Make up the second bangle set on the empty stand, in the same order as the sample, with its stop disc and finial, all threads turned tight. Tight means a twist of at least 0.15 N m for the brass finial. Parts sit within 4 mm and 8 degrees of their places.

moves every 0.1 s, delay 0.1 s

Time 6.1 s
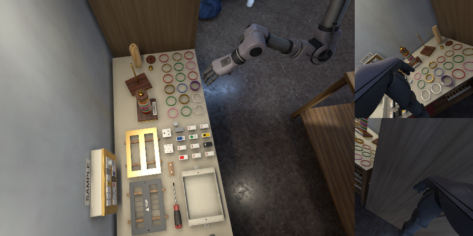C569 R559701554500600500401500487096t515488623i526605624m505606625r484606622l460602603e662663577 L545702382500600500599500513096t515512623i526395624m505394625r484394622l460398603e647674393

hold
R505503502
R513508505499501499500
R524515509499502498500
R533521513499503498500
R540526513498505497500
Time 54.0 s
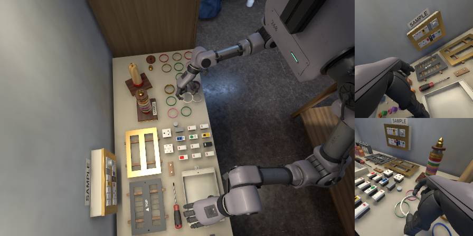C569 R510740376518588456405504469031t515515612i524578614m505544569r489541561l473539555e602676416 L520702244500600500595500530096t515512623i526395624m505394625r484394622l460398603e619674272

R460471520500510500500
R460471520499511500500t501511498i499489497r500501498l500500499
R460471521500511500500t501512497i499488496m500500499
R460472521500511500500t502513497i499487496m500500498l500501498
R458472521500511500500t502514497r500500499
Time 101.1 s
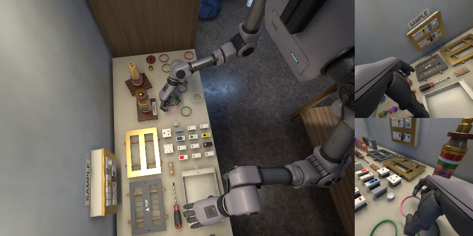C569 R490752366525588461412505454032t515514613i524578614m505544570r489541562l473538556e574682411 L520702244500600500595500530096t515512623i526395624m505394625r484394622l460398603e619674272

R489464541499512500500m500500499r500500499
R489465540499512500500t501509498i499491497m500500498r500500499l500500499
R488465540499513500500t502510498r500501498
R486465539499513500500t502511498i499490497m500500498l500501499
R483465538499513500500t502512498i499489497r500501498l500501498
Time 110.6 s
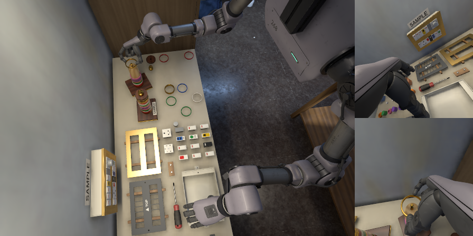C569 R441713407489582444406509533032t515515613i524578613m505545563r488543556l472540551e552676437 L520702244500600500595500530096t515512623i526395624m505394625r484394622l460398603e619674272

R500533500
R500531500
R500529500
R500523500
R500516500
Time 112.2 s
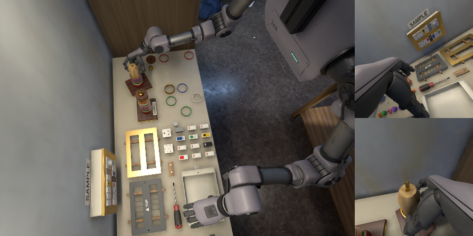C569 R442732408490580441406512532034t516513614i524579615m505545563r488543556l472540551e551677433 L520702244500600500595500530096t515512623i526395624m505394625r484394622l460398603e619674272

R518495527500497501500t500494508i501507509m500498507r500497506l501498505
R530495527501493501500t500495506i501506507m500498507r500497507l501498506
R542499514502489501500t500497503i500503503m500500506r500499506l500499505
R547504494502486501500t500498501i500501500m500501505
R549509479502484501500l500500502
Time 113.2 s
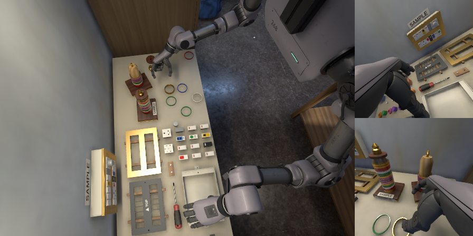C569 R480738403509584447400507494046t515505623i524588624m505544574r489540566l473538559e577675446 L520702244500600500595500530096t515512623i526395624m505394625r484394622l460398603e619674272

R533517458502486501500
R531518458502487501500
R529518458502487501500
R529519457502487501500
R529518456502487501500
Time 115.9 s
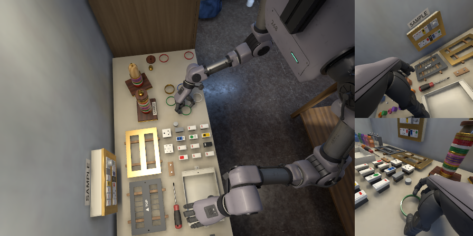C569 R510761364525588460411504454032t515514611i524578613m505544571r489541563l473538557e590680408 L520702244500600500595500530096t515512623i526395624m505394625r484394622l460398603e619674272

R473463519499509500500t501507499i500493498m500500498r500500498l500500498
R468465522500510500500t501508499m500500498r500500498
R466466524500511500500t501509499i499492498m500500498r500501498l500501498
R465466524499511500500i499491498m500500497r500501498l500501498
R466467523499511500500t501510498i499490497r500501498
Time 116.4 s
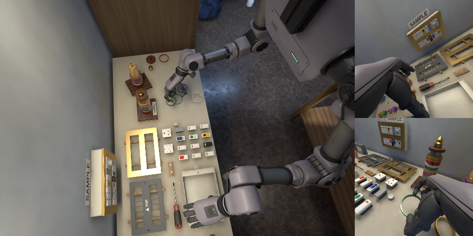C569 R495741373518588456405504469032t515514611i524578613m505544568r488541561l473538555e588681416 L520702244500600500595500530096t515512623i526395624m505394625r484394622l460398603e620674272

R466467523500511500500t501511498i499489497m500501498r500501497l500501498
R465468524500511500500m500501498
R465469525499512500500m500501498l500501498
R465470524499512500500
R464470524500513500500
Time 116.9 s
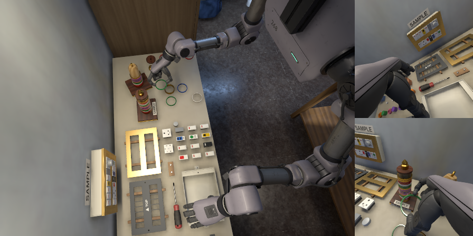C569 R476724385509587452401505489032t515514611i524578613m505545564r488543557l472540552e576681427 L520702244500600500595500530096t515512623i526395624m505394625r484394622l460398603e620674272

R463471525500513500500
R462473526500514500500
R461477527500515500500
R461481527499515500500
R467489524499514500500
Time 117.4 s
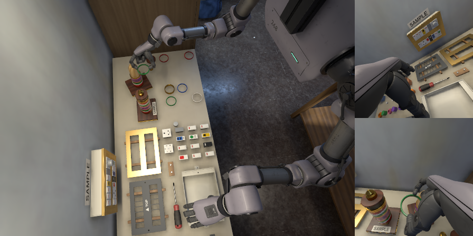C569 R455709398497587451401505514032t515514611i524578613m505545564r488543557l472540551e561679435 L520702244500600500595500530096t515512623i526395624m505394625r484394622l460398603e620674272

R473496519500513501500
R482501511501509501500
R490503506500505500500t503511498m500500499r500500499
R496502503
R499500501500501500500
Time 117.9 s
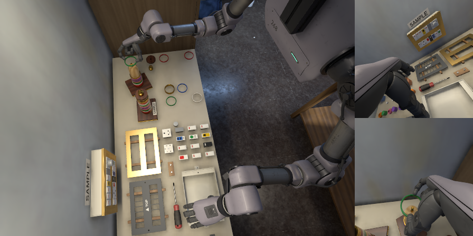C569 R442707406488586451406505533032t515514611i524578613m505545564r488543557l472540551e551677435 L520702244500600500595500530096t515512623i526395624m505394625r484394622l460398603e620674272

R500500500
hold
hold
R500509500498500500500
R500518501496500500500
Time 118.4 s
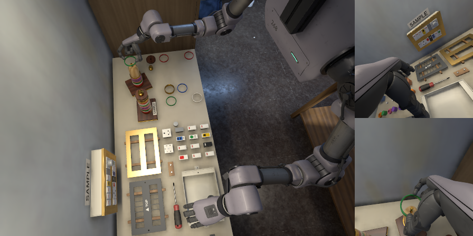C569 R441707407488586451406505534032t516514612i524578613m505545563r488543556l472540551e551677435 L520702244500600500595500530096t515512623i526395624m505394625r484394622l460398603e619674272

R501525502496500500500
R501528502497500500500
R501530500498500500500
R500530500
R500530500
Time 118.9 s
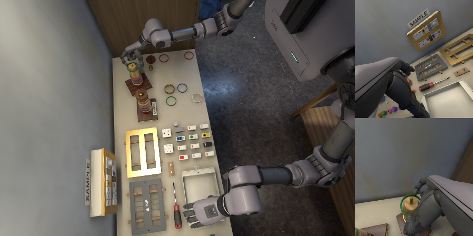C569 R442721407488583446406508533032t516514612i524578613m505545563r488543556l472540551e552677435 L520702244500600500595500530096t515512623i526395624m505394625r484394622l460398603e619674272

R501528500
R500522500
R500515500
R500508500
R500503500
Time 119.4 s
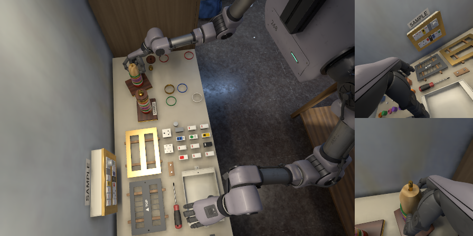C569 R442733407488583446406508533032t516514612i524578613m505545563r488543556l472540551e552678431 L520702244500600500595500530096t515512623i526395624m505394625r484394622l460398603e619674272

hold
hold
R500498500t501509498i499492498
R500497500t500503500i500497500
R501496501t500500501i500500501
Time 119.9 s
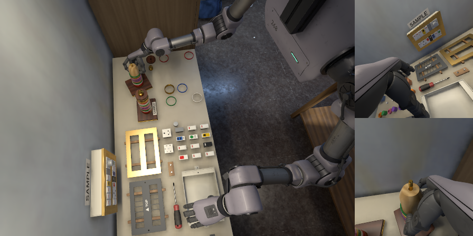C569 R442733407488583446406508533032t516514611i524578613m505545563r488543556l472540551e552678430 L520702244500600500595500530096t515512623i526395624m505394625r484394622l460398603e619674272

R501495503t500499501i500501501
R503495512t500498502i500502502
R506494521t500496504i500504504m500499503r500499502l500499502
R514492529500497500500t500493508i501507508m500499507r500499505l500499504
R522490530500492500500t500494509i501507509m500498507r500499505l500499504
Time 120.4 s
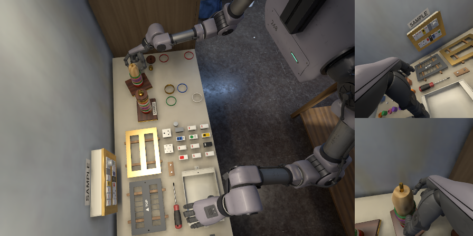C569 R443730413488584446406508533037t516511615i524582617m505544565r488542557l472540552e553677436 L520702244500600500595500530096t515512623i526395624m505394625r484394622l460398603e619674272

R528490521501487501500m500500506r500499506l500499505
R531492507501483501500t500498502i500501502m500500504r500499505
R530498495501482500500t500498501m500500503r500499504l500499503
R527502489501482500500m500500502l500499502
R525507485501481501500
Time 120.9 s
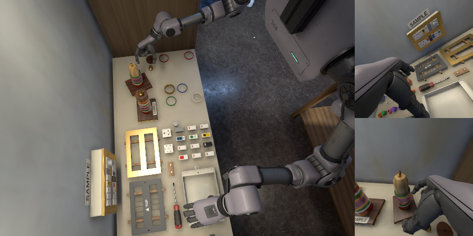C569 R459727419502585447400506507046t515505623i524588625m505543573r489540565l473538559e562670455 L520702244500600500595500530096t515512623i526395624m505394625r484394622l460398603e619674272

R523511481501481501500
R522514478501481501500
R520515476501482500500
R519517474501481500500
R518519473501481501500
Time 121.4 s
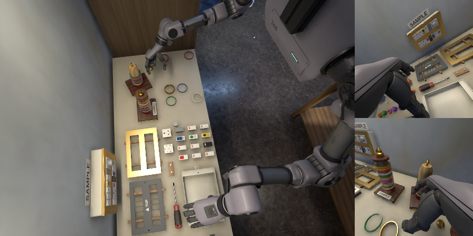C569 R471733410516586451403505476047t515504624i524588625m505543574r489540566l473537559e565671454 L520702244500600500595500530096t515512623i526395624m505394625r484394622l460398603e619674272

R518521471501482501500
R517522469501482500500
R517523467501481500500
R515523468502482501500
R515524468502482501500
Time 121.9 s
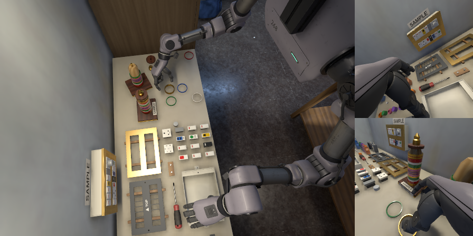C569 R482745393531587462419504442047t515504624i524588625m505543574r489540566l473537559e563677440 L520702244500600500595500530096t515512623i526395624m505394625r484394622l460398603e619674272

R514524468501483501500
R511523474501486501500
R508520483501491500500
R504517492501495500500
R501512497
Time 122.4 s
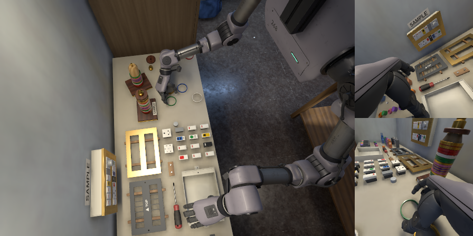C569 R489757381538588472435504424047t515504624i524588625m505543574r489540566l473537559e558681423 L520702244500600500595500530096t515512623i526395624m505394625r484394622l460398603e619674272

R500506500
hold
hold
hold
hold
R499509500t500503495i500497495
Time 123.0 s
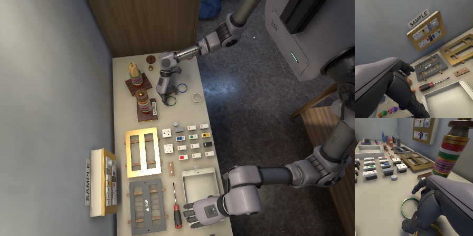C569 R489760381538588473436504423047t515504624i524588625m505543574r489540566l473537559e556681422 L520702244500600500595500530096t515512623i526395624m505394625r484394622l460398603e619674272

R499516499t500507491i500493491
R499514498t500506491i500496493
R499509499t500504493i500496493
R500505501t500503496i500498497
R500502501t500505500i500494499m500500499r500500499l500500499
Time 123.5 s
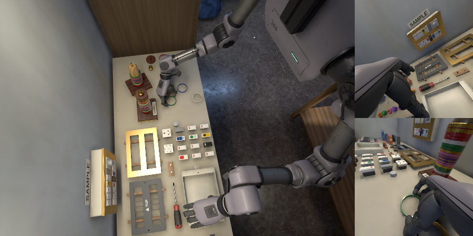C569 R489765380538588473436504423035t516512613i524581614m505543574r489540566l473537559e553680420 L520702244500600500595500530096t515512623i526395624m505394625r484394622l460398603e619674272

R500499500i500495501m500500498r500500498l500500498
R500496500t500505500i500494499
R501488500m500500498r500500498
R500479501i500497498l500501499
R497472502500504500500t500505499
